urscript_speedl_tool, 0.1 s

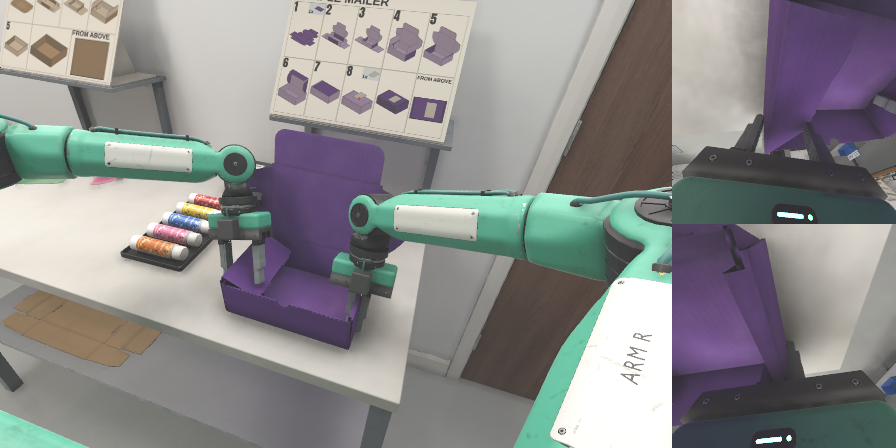R 70 499 427, -10 94 -33, 96 0 -29, 10. L -145 453 486, 10 88 -46, 92 -26 -29, 58. Base. Camera 521, 4 55 83, 100 -7 0

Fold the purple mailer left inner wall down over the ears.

speedl(in_tool([0.000, 0.000, 0.000, 0.00, 0.00, 0.00]), a=5) # right
rq_move(237) # right
speedl(in_tool([0.019, -0.011, 0.040, 0.69, 0.02, -0.30]), a=5) # left
rq_move(121) # left
set_base([0.000, 0.000, 0.00])
